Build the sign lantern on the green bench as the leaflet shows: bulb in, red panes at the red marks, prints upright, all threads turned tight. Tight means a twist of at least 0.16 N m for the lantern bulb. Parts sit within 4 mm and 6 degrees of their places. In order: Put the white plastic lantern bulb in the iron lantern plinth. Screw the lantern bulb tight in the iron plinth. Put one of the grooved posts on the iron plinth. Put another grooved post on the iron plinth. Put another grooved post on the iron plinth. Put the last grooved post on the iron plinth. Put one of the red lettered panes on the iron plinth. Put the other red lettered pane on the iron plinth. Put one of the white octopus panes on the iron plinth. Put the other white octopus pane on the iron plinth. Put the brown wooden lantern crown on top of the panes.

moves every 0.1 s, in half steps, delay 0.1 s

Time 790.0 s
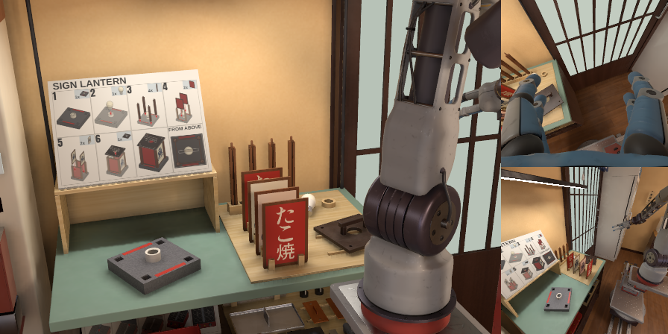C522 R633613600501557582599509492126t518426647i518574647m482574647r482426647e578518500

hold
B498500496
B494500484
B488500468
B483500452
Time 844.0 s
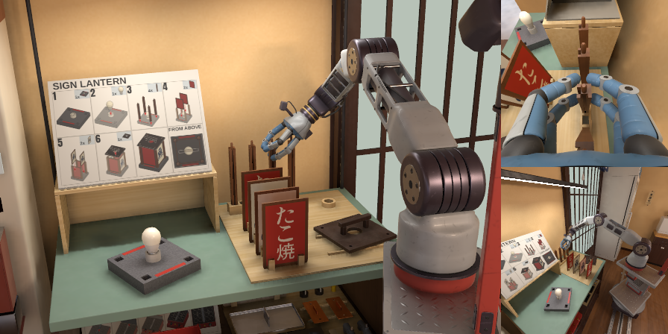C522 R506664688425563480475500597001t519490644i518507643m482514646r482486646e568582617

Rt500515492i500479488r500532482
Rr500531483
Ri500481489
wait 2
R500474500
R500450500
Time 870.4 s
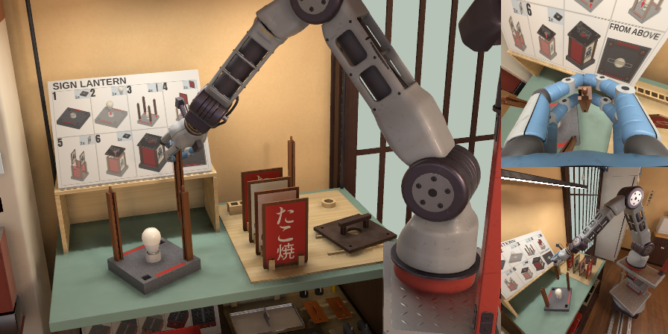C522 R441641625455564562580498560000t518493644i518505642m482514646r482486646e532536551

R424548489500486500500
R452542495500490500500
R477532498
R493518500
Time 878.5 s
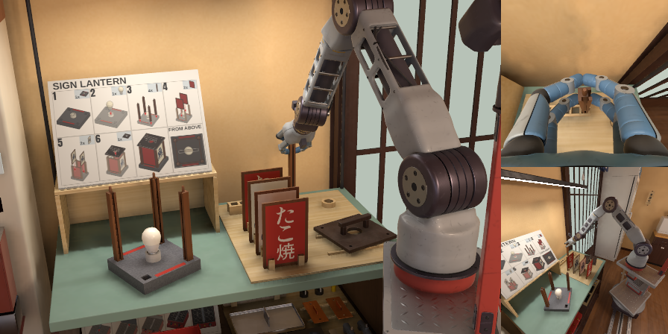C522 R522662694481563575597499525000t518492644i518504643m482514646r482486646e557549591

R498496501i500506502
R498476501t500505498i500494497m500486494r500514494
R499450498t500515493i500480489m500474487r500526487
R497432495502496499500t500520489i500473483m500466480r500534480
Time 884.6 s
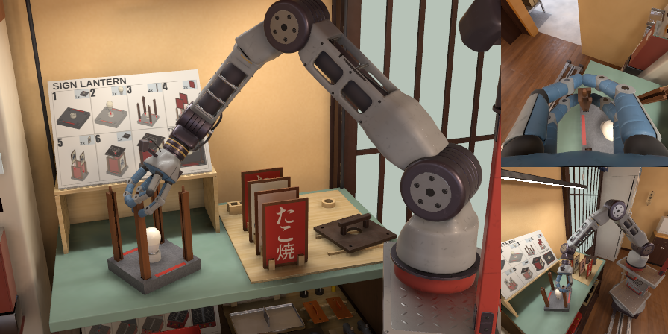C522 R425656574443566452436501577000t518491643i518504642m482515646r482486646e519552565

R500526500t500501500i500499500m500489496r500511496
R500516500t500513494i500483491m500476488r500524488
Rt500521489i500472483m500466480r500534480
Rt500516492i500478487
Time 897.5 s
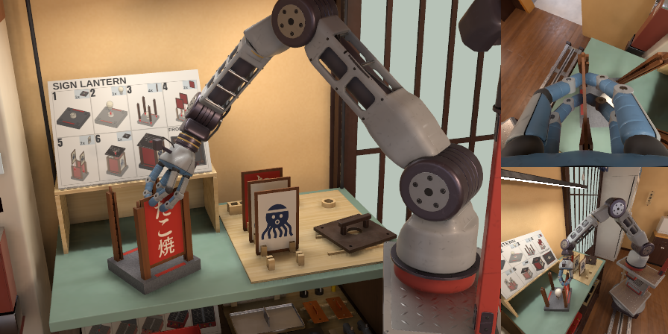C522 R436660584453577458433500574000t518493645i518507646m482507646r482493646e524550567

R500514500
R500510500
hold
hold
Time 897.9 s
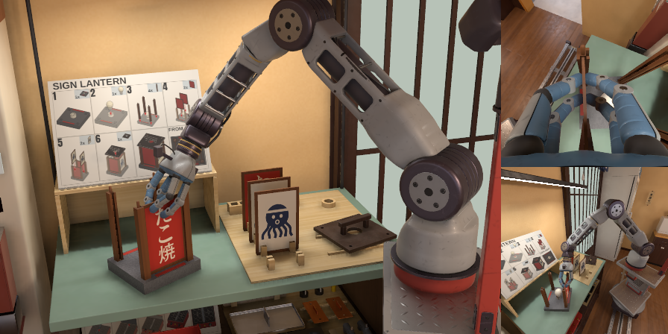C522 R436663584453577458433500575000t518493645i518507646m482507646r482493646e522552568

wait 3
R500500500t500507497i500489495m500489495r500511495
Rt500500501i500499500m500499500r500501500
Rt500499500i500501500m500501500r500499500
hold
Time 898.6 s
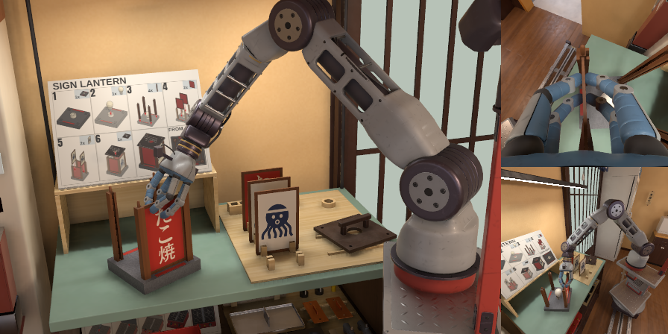C522 R436663584453577458433500575001t518491647i518508647m482509647r482491647e522552568

Rt500500499i500500499m500500499r500500499
Rt500499499i500501499m500501499r500499499
Rt500496500i500504500m500504500r500496500
Rt500496500i500504500m500504500r500496500
Rt500498500i500504500
Rm500502500r500498500
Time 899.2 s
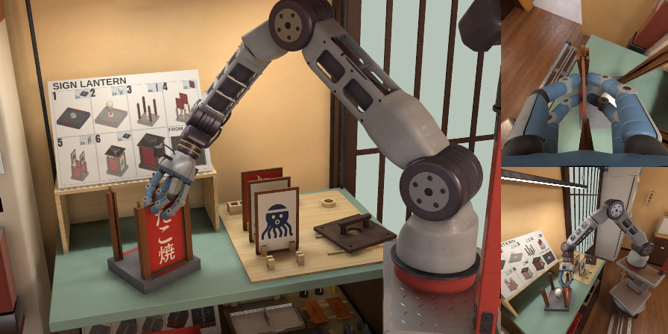C522 R436663584453577458433500575008t518487646i518511646m482512646r482488646e522552568

Rt500500501
Rt500499501i500501501
hold
hold
R506476506t500496500i500504500m500504500r500496500
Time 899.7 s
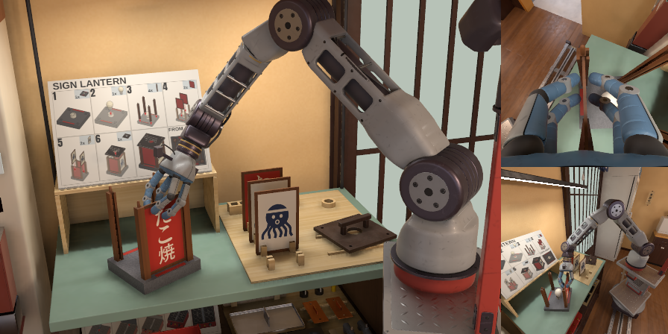C522 R436663584453577458433500575012t518486647i518514647m482514646r482486646e522552568

R514454510m500505501
R519440514
R521446518t500498500m500502500r500498500
R536448534t500499500
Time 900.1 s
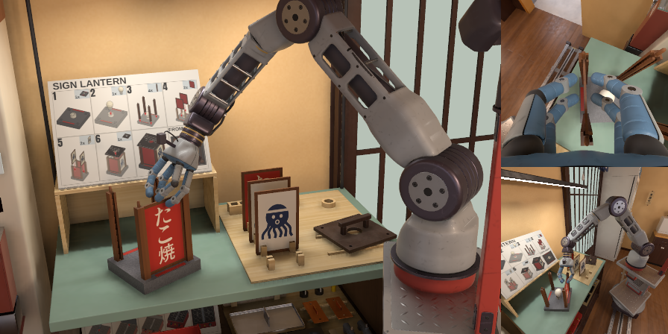C522 R439654586452577458434500575020t518482647i518518647m482518647r482483646e526548567

R554454548
R571462564498506501500
R578470571498514501500
R583478578499520503500
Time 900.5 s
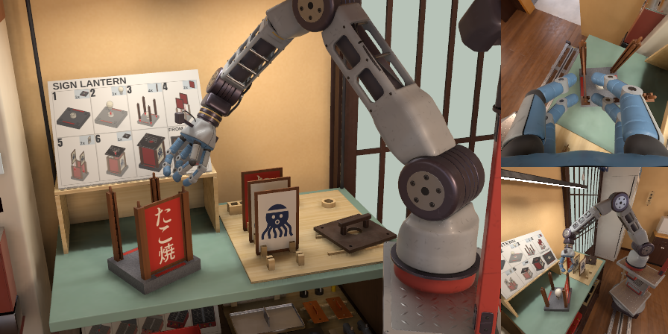C522 R450645597451577459436500577021t518481647i518518647m482518646r482482646e535543568

R584486579499522503500
R585494581499522503500
R585500581499522503500
R584506579499522503500
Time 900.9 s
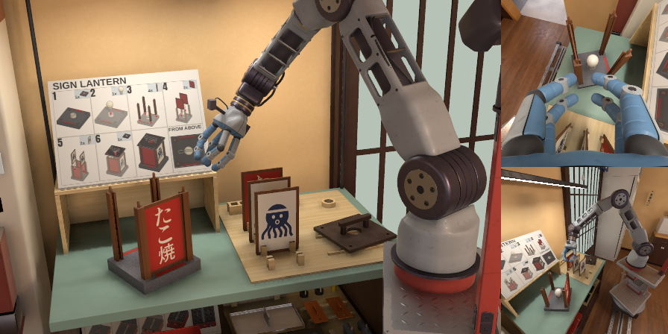C522 R468642614443575467448499586021t518481647i518518647m482518646r482482646e546539572

R582508581499522503500
R582514581499522503500
R580518582499522503500
R579524580499522503500
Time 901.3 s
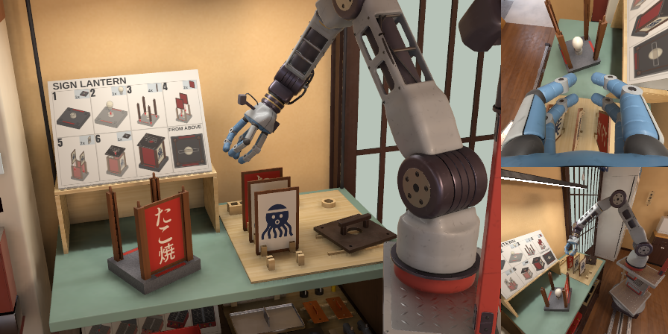C522 R484644631437574476463498593021t518481647i518518647m482518646r482482646e555539579

R577528579499522503500
R570532572501516502500
R556532562
R532530539
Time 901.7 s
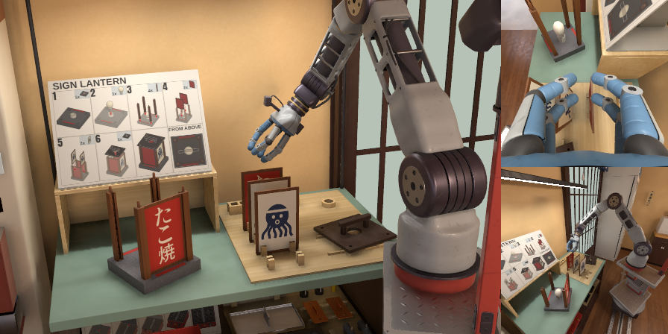C522 R499650647433572484475498597021t518481647i518518647m482518646r482482646e563543587

R511526517
R500516504500502500500
hold
R500500500
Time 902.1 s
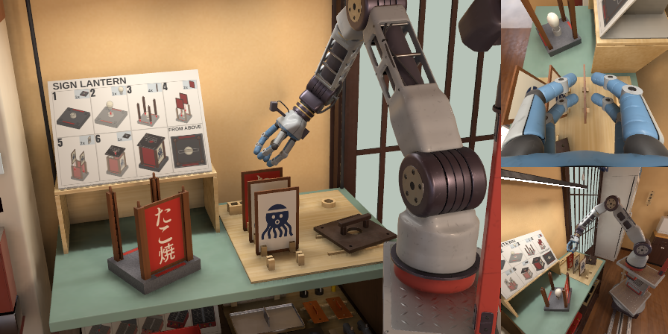C522 R502655650433572484475498597021t518481647i518518647m482518646r482482646e564547592

hold
hold
R492520498
R485540498
R482552497
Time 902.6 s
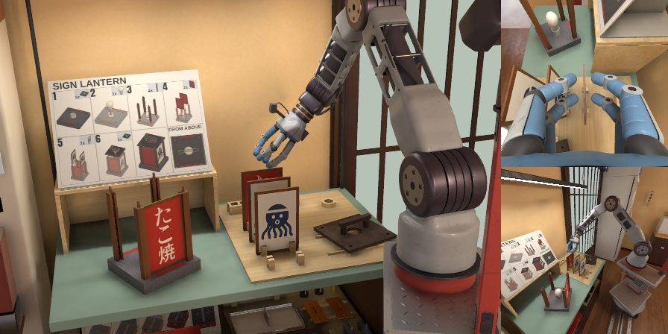C522 R501657650433572485476498597021t518481647i518518647m482518646r482482646e564548592

R482550497t500502500i500498500m500499500r500501500
R481548496t500505500i500495500m500496500r500504500
R482544495i500495500
R491526496t500505500i500494500m500496500r500504500
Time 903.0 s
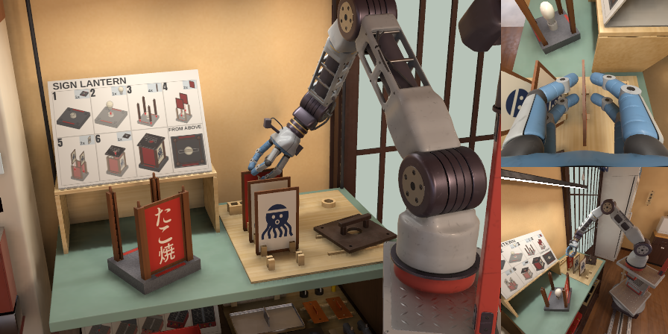C522 R497667650433572484475498597015t518485647i518515647m482516646r482484646e560553597

R497510499t500505500i500494500m500496500r500504500
Rt500505500i500494500m500496500r500504500
Rt500505500i500494500m500496500r500504500
Rt500505500i500494499m500495500r500504500
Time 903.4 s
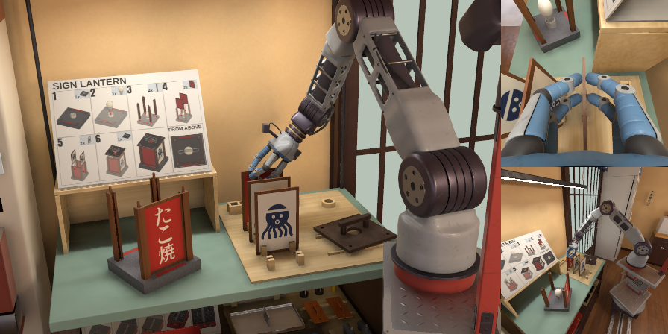C522 R496670649433572485475498597003t518490647i518509647m482512646r482488646e559555598

Rt500500499i500499499r500504500
Rt500499499m500495500r500504500
Rt500502499i500497499m500499500r500499500
Rt500509497i500489495m500492496r500508496
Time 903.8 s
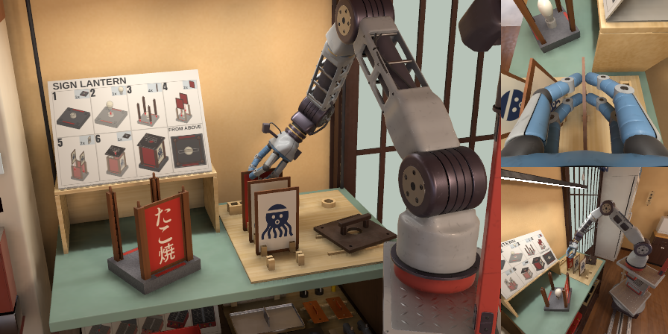C522 R496670649433572485475498597002t518490647i518509647m482509647r482491647e559555598

Rt500515494i500481491m500484491r500517491
Rt500518492i500476487m500478488r500523488
Ri500476487r500521489
R500496500t500516492
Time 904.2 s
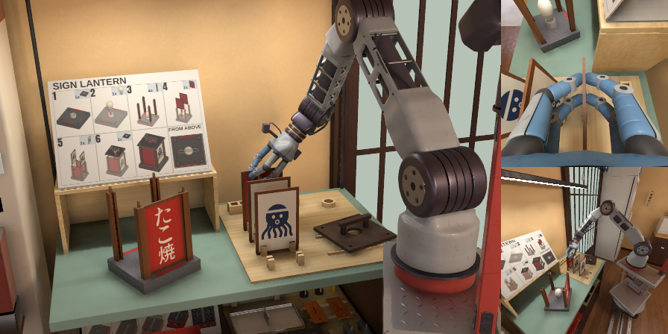C522 R496670649433572485475498597000t518493646i518507647m482507646r482493645e559555598

R500476500
R499456498
R498448497
R492452495500498500500
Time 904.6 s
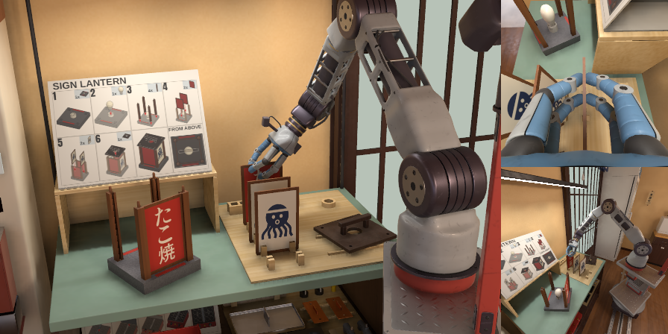C522 R496664649433572485476498597000t518493647i518507647m482507646r482493645e560553596

R477444486500494500500
R459438476500490500500
R444430467500488500500
R435426465498486501500
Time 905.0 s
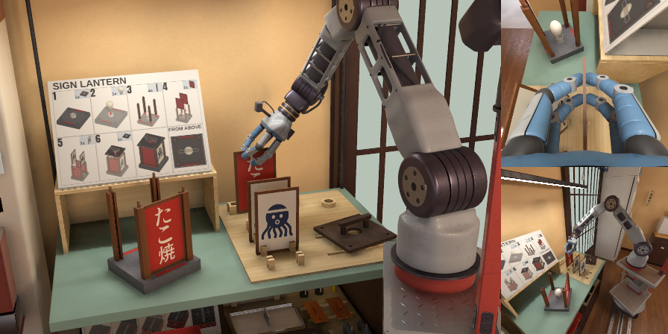C522 R492654646433572482472498596000t518493647i518507647m482507646r482493645e559547590

R429424462497484499500
R428428461499484498500
R425430460500486500500
R423432461498486501500
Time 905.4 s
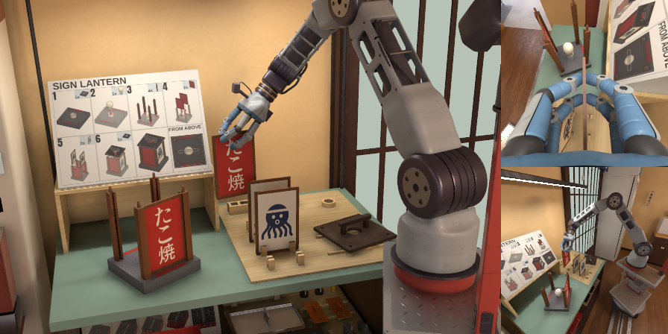C522 R476637638437573474461498592000t518493647i518507647m482507646r482493645e554543583

R420436461498484501500
R419438459498484501500
R417440458498486501500
R415444459498486501500
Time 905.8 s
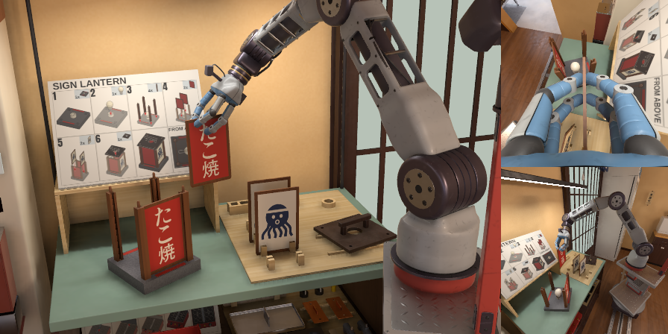C522 R460623629440573467451499587000t518493647i518507647m482507646r482493645e547542578

R412448459500486500500
R412452459500486500500
R409456458498486501500
R408462459498486501500
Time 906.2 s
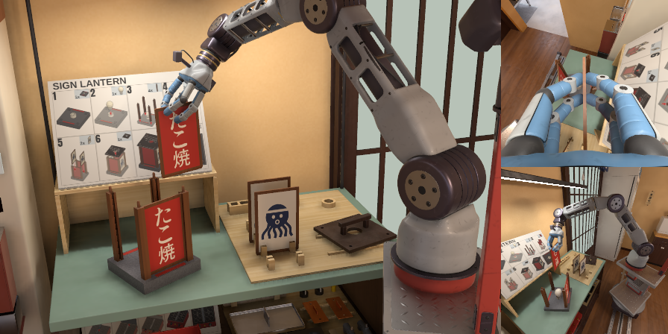C522 R444614621443573462444500583000t518493647i518507647m482507646r482493645e539545575

R402468458498486501500
R402476458498486501500
R411490464498488501500
R427502471498490501500
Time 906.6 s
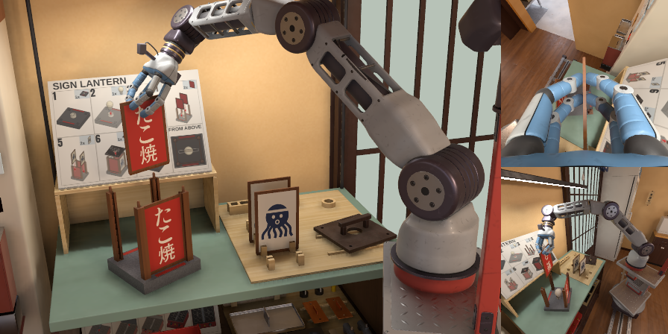C522 R422607611448572455435501576000t518493646i518507647m482507646r482493645e526555576

R453514482
R479518492501498502500
R494512499
hold
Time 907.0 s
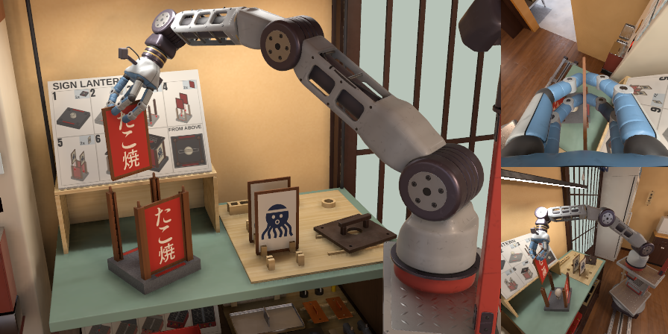C522 R413609608449572453432500573000t518493646i518507647m482507646r482493645e518564577

hold
hold
hold
R504504502498500501500
R506508501
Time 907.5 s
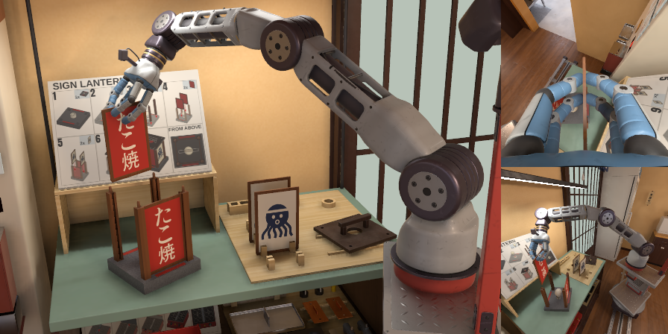C522 R413610608449572453432500573000t518493647i518507647m482507646r482493645e518564577

R504512502499500503500
R500514500
R500522500500500500500
R500524500
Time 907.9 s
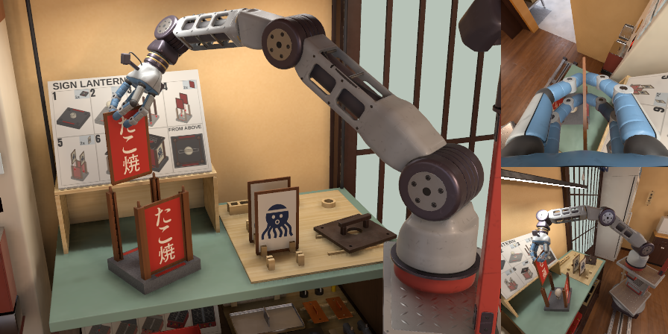C522 R414612608448571452432500573000t518493646i518507647m482507646r482493645e518563577

R500528500
R500528500
R500524500
R500514500
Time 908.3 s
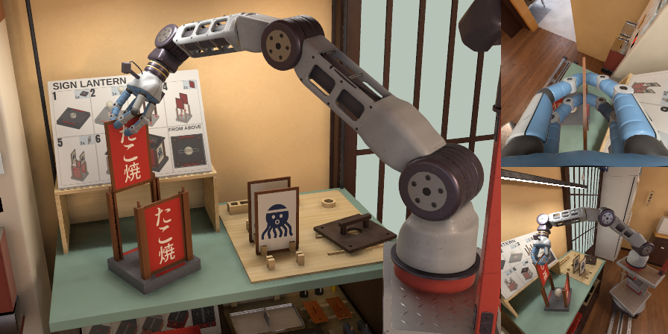C522 R414617608448571452432500573000t518493646i518507647m482507646r482493645e518564577

R500506500
R500502500
hold
hold
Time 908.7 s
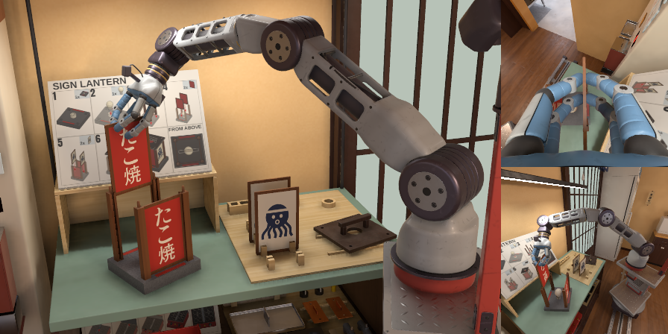C522 R414619608449571452432500573000t518493646i518507647m482507646r482493645e518564577

R500512500
R500524500
R500532500
R500534500
R500556500
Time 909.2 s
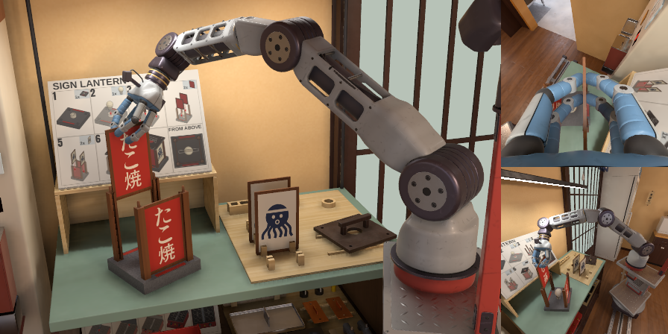C522 R414623608449571452432500573000t518493646i518507647m482507646r482493645e517565578

R500580500
R500596500
R500596500
R501592502503502501500
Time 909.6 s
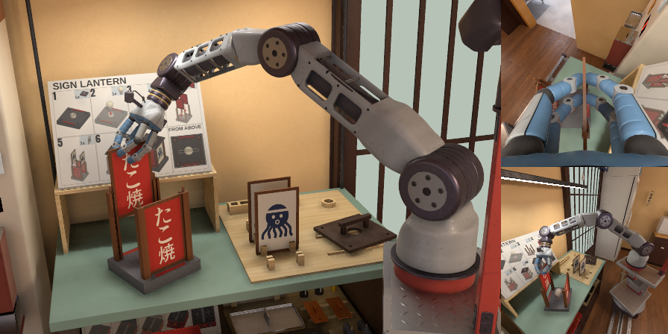C522 R414636608449571452432500573000t518493647i518507647m482507646r482493645e516569579

R502584499
R500572500
R500560500500500500500
R500542500
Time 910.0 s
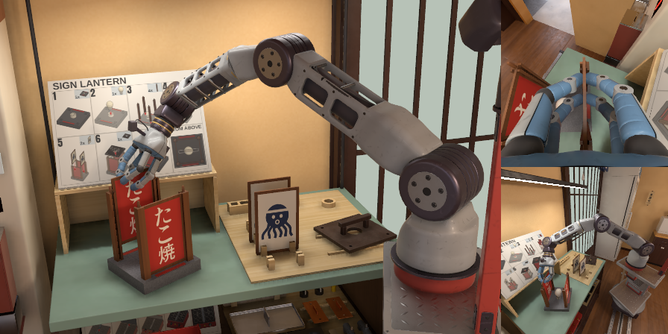C522 R414654608448572453432499574000t518493646i518507647m482507646r482493645e513574581

R500528500
R500516500
R500508500
hold
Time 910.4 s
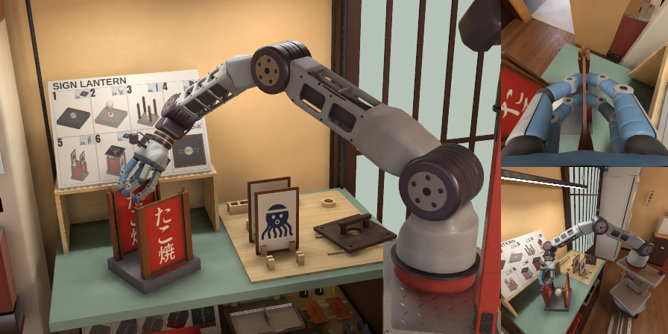C522 R414663608448571453432499574000t518493646i518507647m482507646r482493645e512578582

R500502500
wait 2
Rt500508496i500488495m500489495r500510496
Rt500501500i500499500m500499500r500501500
Rt500499500i500501500m500501500r500499500
hold
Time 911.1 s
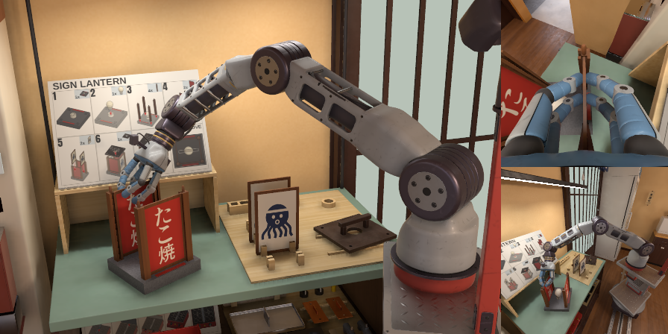C522 R414663608448571453432499574000t518493647i518508647m482508646r482492646e512578582

Rt500499499i500500499m500500499r500500499
Ri500501499m500501499r500499499
Rt500495500i500505500m500505500r500495500
Rt500494500i500506500m500506500r500493500
Ri500504500m500504501r500495501
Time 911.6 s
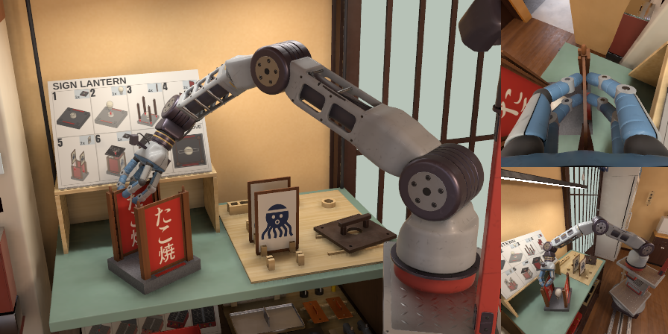C522 R414663608448572453432499574005t518490646i518511647m482511646r482490645e512578582

Rt500498500r500498501
hold
hold
hold
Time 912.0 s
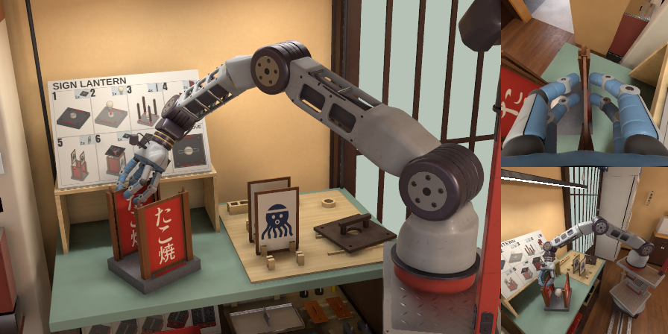C522 R414663608448572453432499574014t518485647i518515647m482515647r482485646e512578582

R507478507t500497500i500504500m500504500r500497500
R516454514
R523432518t500497500r500497500
R529430519500502500500
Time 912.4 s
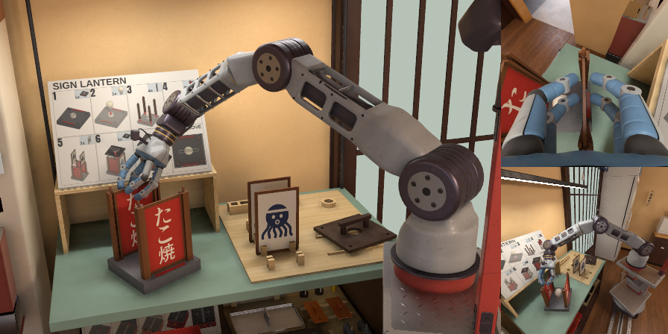C522 R416659610448572453432499574018t518483647i518517647m482517647r482483647e513575582

R550432523501506502500
R573446525501508502500
R594466525500512500500
R606484525499514498500
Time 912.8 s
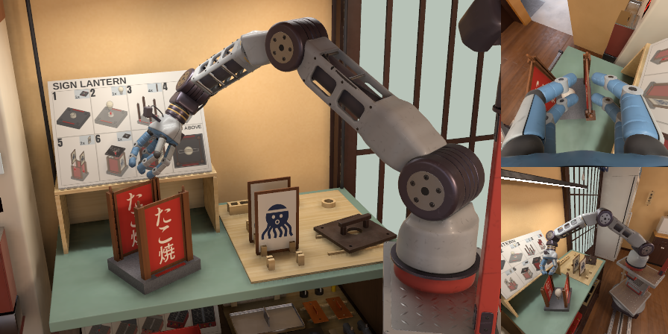C522 R426645614446571456435498576021t518482647i518519647m482519647r482482647e522563581

R614496522498514497500
R614504522498514497500
R614508522499516498500
R614510522501516497500
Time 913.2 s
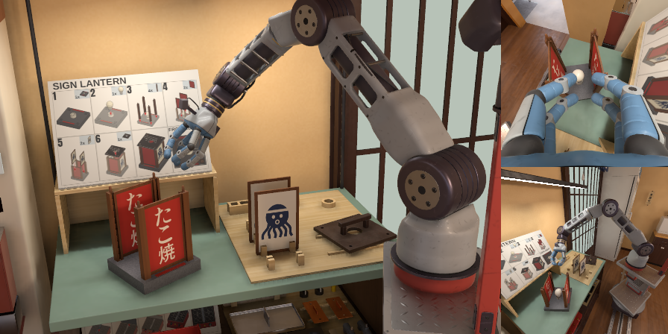C522 R445644619442571460442499582021t518482647i518519647m482519647r482482647e536551581

R614512522501516497500
R612514523501518497500
R614514522501518497500
R612516523502518496500
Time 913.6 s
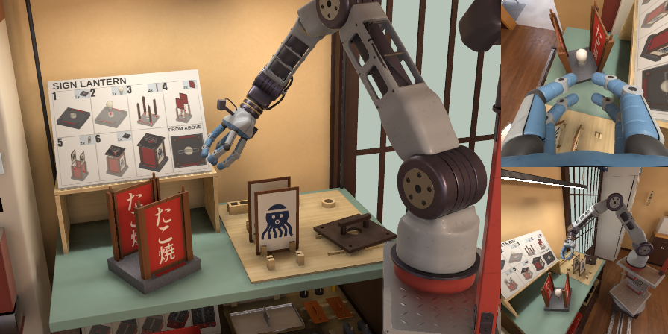C522 R472646624438572469454500589021t518482647i518519647m482519647r482482647e549543580

R612518523503520498500
R610518525503520498500
R601518521502518496500
R583518518502516496500
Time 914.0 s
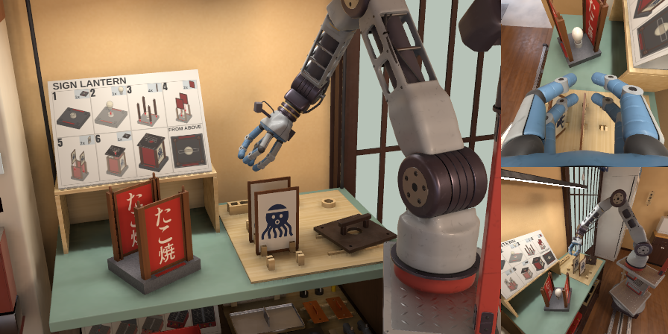C522 R495650629435573479467498595021t518482647i518519647m482519647r482482647e561538580

R550520511
R520522506501504497500
R503516501
hold
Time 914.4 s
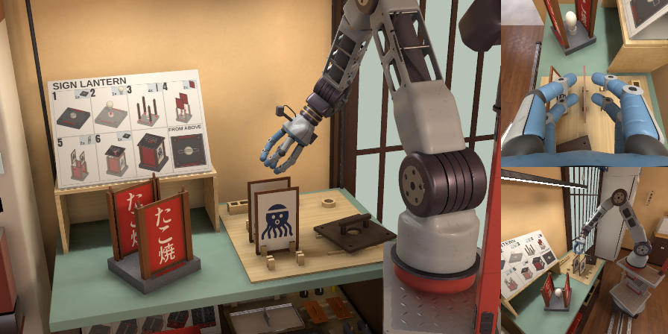C522 R506654632435574485475498597021t518482647i518519647m482519647r482482647e566537581

hold
hold
R492520498
R486542497501500502500
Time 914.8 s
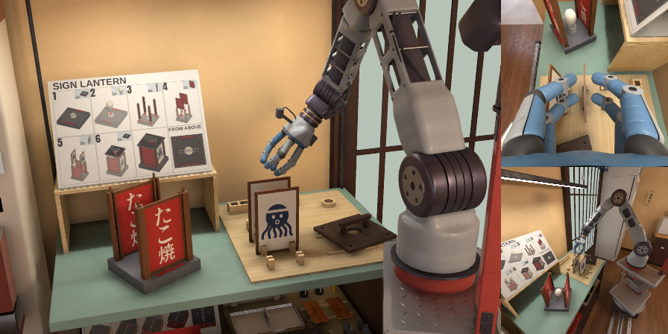C522 R506654632435575485475498597021t518482647i518519647m482519647r482482647e566538581

R482554497
R482552497t500502500i500498500m500498500r500502500
R482550497500502500500t500505500i500495500m500495500r500505500
R483544496t500505500m500495500r500505500
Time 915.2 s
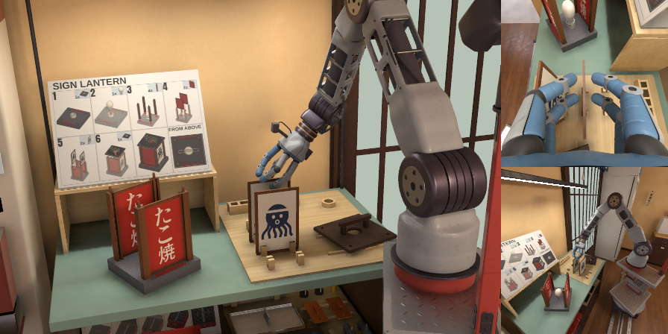C522 R503665632435574485475498597019t518483647i518518647m482518647r482483647e563543586

R491526496t500505500i500495500m500494500r500505500
Rt500505500i500495500m500494500r500505500
R500500500t500505500i500495500m500494500r500505500
Rt500505500i500495500m500494500r500505500
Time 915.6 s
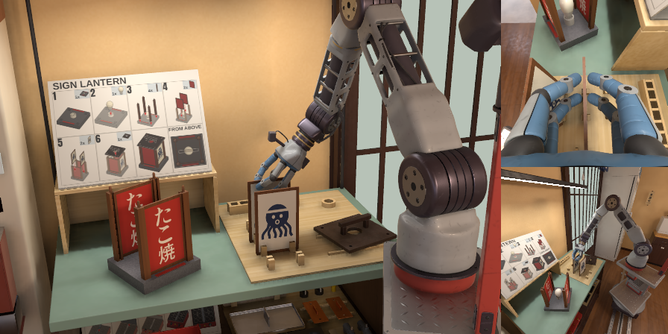C522 R501670631435574485476498597006t518489647i518512647m482511647r482489647e560546589

Rt500505500i500495500m500494500r500506500
Rt500500499i500494500m500499500r500505500
Rt500504498i500494497m500493496r500506497
Rt500510494i500486492m500484491r500514492
